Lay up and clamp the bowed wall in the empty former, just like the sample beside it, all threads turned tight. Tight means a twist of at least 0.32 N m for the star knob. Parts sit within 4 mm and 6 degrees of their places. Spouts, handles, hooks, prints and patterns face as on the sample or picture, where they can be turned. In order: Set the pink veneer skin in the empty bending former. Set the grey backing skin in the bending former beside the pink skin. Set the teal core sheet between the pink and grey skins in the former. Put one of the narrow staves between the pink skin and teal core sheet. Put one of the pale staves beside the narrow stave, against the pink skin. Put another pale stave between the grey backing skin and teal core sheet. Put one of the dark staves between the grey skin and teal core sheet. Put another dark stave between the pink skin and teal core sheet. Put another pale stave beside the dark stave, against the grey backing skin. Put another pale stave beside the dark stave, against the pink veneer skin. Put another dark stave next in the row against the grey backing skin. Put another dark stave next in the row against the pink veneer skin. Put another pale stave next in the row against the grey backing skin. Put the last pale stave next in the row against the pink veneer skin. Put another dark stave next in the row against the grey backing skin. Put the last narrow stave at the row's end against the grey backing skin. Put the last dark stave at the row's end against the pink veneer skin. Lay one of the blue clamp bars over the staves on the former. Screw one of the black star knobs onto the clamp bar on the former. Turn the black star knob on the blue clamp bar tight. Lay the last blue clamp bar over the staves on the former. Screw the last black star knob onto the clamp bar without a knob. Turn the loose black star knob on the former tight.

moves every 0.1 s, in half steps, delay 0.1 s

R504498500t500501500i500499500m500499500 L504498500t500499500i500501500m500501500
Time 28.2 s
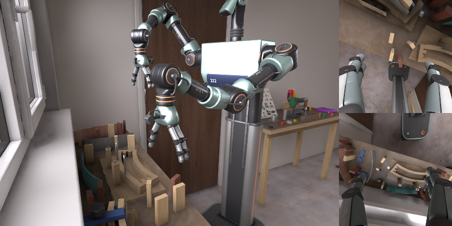C514 R463529523501600500571499429126t500425646i512574647m488574647e496432585 L496568405500600500429500570126t500575645i512426647m488426647e558535448

R504496500t500509500i500491500m500491500 L504496500t500491500i500509500m500509500
R502492500t500512500i500488500m500488500 L504494500t500488500i500512500m500512500
R502492502t500511500i500489500m500489500 L504492500t500489500i500511500m500511500
Rt500508499i500490499m500490499 Lt500492500i500511500m500511500
Rt500507500i500489500m500489500 Lt500493500i500511500m500511500
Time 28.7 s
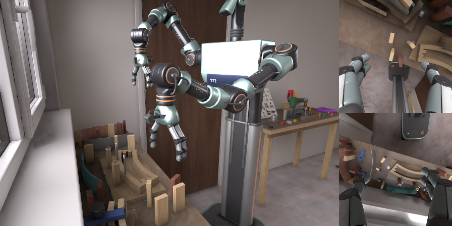C514 R463529523501600500571499429109t500436646i512562647m488562647e497432585 L496568405500600500429500570109t500564646i512437647m488437647e558535448

R504498500t500506500i500489500m500489500 Lt500494500i500511500m500511500
Rt500506500i500488500m500488500 Lt500494500i500511500m500511500
Rt500507500i500489500m500489500 Lt500494500i500511500m500511500
Rt500508500i500489500m500489500 Lt500493500i500511500m500511500
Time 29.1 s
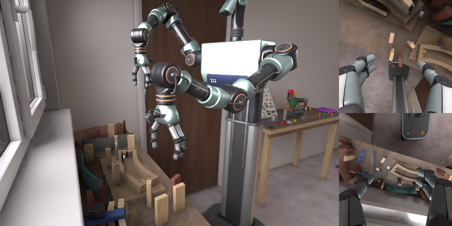C514 R463529523501600500571499429088t500444646i512549647m488549647e497432585 L496568405500600500429500571089t500556646i512450647m488450647e558535448

R506496502t500508500i500488500m500488500 L506496500t500492500i500511500m500511500
Rt500509500i500488500m500488500 Lt500491500i500512500m500512500
Rt500509500i500488500m500488500 Lt500491500i500512500m500512500
R504498500t500509500i500488500m500488500 Lt500491500i500512500m500512500
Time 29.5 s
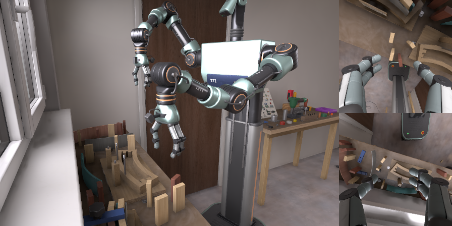C514 R464528523501600500571499429065t500453646i512536647m488536647e497432586 L496567405500600500429500571067t500547646i512463647m488463647e558535448

Rt500510500i500488500m500488500 Lt500491500i500513500m500513500
R504498500t500512500i500494500m500494500 Lt500489500i500506500m500506500
R504496500t500512500i500495500m500495500 L504496500t500488500i500506500m500506500
R504488500t500513500e500488496 L504488500t500487500e500488498
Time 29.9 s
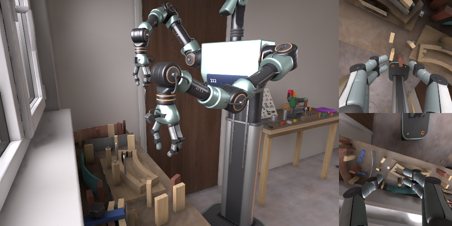C514 R464528523501600500571499429041t500465646i512523647m488523647e497432585 L496568405500600500429500571042t500536646i512477647m488477647e558535448

R504474500t500506498i500494498m500494498e498476496 L504474500t500496499i500503499m500503499e500474498
R504458500t500502500i500499500m500499500e498462496 L504460500t500488496i500510497m500510497e500460498
R504450502t500505499i500496499m500496499e502454496 L504450502t500497499i500501499m500501499e498452498
R504442500t500515495i500490497m500490497e504452496 L504442502t500488497i500508498m500508498e498448496
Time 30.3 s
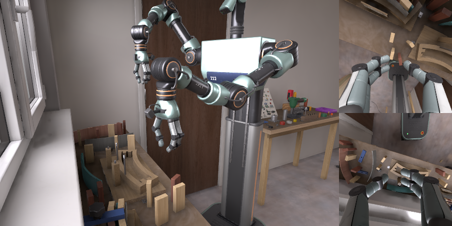C514 R464524523501600500571499429026t500476645i512519646m488519646e497428586 L496563405500600500429500570027t500525645i512481646m488481646e558531448

R504448500t500503500i500501500m500501500e502454494 L502448500t500482494i500512496m500512496e498450496
R504454500e500456494 L504456500t500502501i500498501m500498501e500454496
R504456500e498456494 L504458500t500507503i500492502m500492502e500456498
R502460500i500503501m500503501e496458494 L504460500i500490503m500490503e500456498
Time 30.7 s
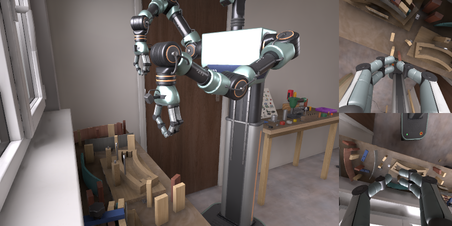C514 R464513523501600500571499429018t500482644i512517646m488517646e498418586 L496552405500600500429500571003t500511641i512490643m488490643e558521448

R504460500e496458496 L504458500e500456498
R504456500e498458496 L504456500e500454498
R504454500e498456496 L504456500e500454498
R504454500e498456494 L504456500e500454498
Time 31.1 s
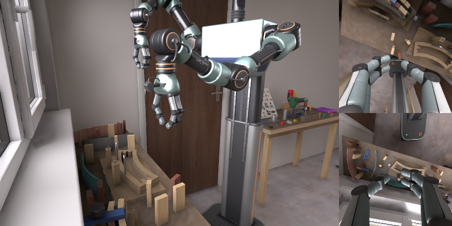C514 R464505523501600500571499429023t500479645i512520646m488520646e498410586 L496544405500600500429500571023t500521645i512481646m488481646e558513448

R504458500e498456494 L504458500e500456498
R504458500e496458494 L504458500e500456498
R504466500e492460496 L504464500e502458498
R504478500e490470495 L504476500e502468500
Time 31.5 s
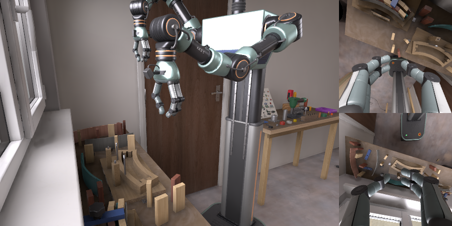C514 R464496523501600500571499429023t500479645i512520647m488520647e498401586 L496535405500600500429500571023t500521645i512481646m488481646e558504448

hold
hold
L502498500
hold
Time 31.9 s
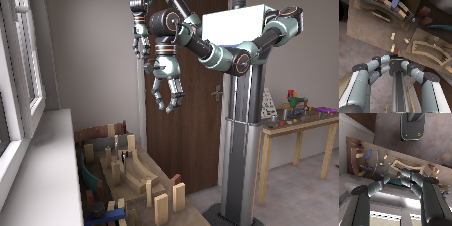C514 R464494523501600500571499429023t500479645i512520647m488520647e497397585 L496533405500600500429500571023t500521645i512481646m488481646e558500448

hold
R504496502 L514508497502500502500
L527524490
L547548481504502504500
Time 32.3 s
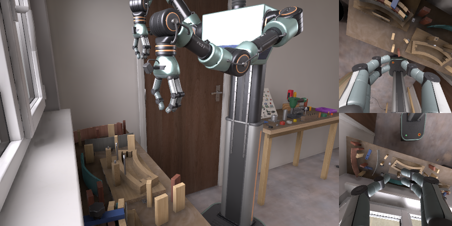C514 R464494523501600500571499429023t500479645i512520647m488520647e497397585 L497533405500600500429500571023t500521645i512481646m488481646e559501448

L566566474504504506500
L582578473504506506500
L592580473504506504500
L597578480502508504500
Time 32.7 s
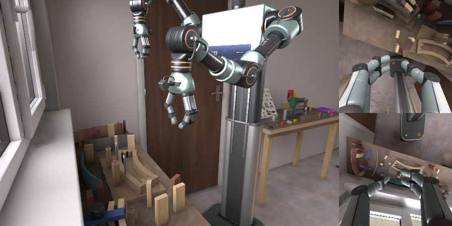C514 R464494523501600500571499429023t500479645i512520647m488520647e497397586 L508546400496600503431495572023t500521645i512481646m488481646e568513447

L601572486500510504500
L603564494498512502500
L606560500498514500500
L606554506496516500500
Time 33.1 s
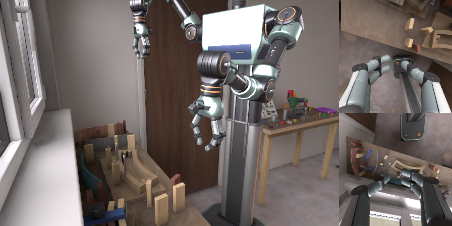C514 R464494523501600500571499429023t500479645i512520647m488520647e497397586 L528561397494600503436494577023t500521645i512481646m488481646e586528448

L608548510496518500500
L609542518494522500500
L605532526494524498500
L606526536494528496500
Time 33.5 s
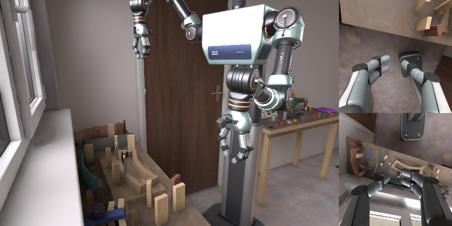C514 R464494523501600500571499429023t500479645i512520647m488520647e497397585 L550572399494600501446496584023t500521645i512481646m488481646e607537452

L600518540496530496500
L595512548498532496500
L591506553498534496500
L583498561498536496500
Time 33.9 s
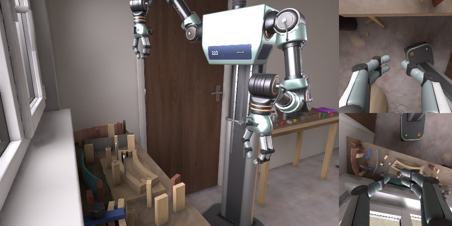C514 R464494523501600500571499429023t500479645i512520647m488520647e497397585 L570576407497600498465500594023t500521645i512481646m488481646e630540458

L574494564500538496500
L566490566502538496500
L558488564504536496500
L541490548504526498500
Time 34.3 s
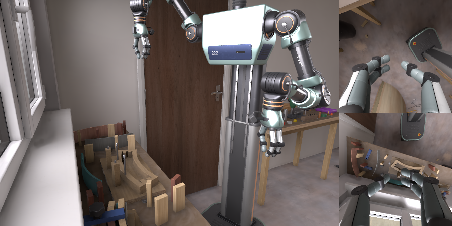C514 R464494523501600500571499429023t500479645i512520647m488520647e497397585 L586575420499600498491502600023t500521645i512481646m488481646e651537464

L524492531502518498500
L511496515
L504496506
L502498502502500500500
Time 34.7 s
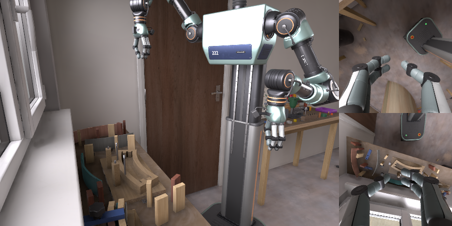C514 R464494523501600500571499429023t500479645i512520647m488520647e497397585 L592574428500600500506500600023t500521645i512481646m488481646e659533466

hold
hold
hold
hold
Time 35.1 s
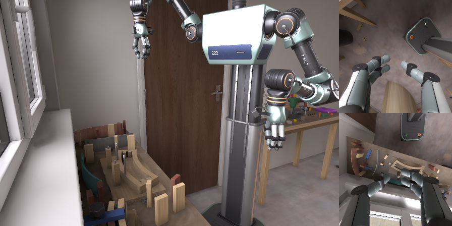C514 R464494523501600500571499429023t500479645i512520647m488520647e497397585 L592574428500600501506499600023t500521645i512481646m488481646e659533466

hold
L500500502
hold
hold
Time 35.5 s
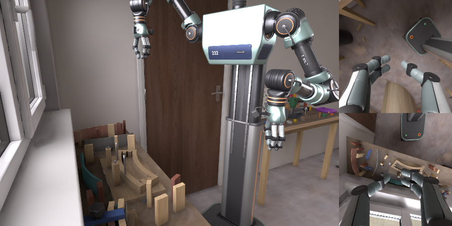C514 R464494523501600500571499429023t500479645i512520647m488520647e497397585 L591574428500600501506499600023t500521645i512481646m488481646e659533466

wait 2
R504500498498500500500
R506504494494502496500
R511510489490502493500
R513514481486502491500
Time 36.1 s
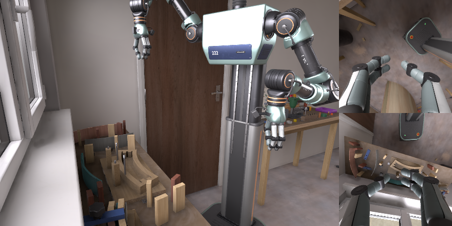C514 R465494522503600498570496429023t500479645i512520647m488520647e496397585 L592574428500600501506499600023t500521645i512481646m488481646e659533466

R515516475483504487500
R518518469479506485500
R522520465475508483500
R522520461471510480500
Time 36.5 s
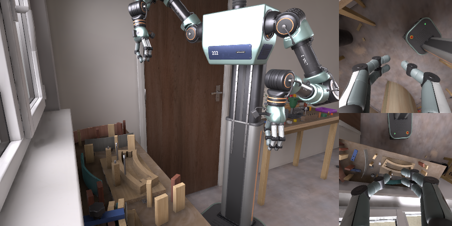C514 R468498516511598485567481428023t500479645i512520647m488520647e492401587 L591574428500600501506499600023t500521645i512481646m488481646e659533466

R523518455469514478500
R523516451467516476500
R521514449465520474500
R517512449464522472500
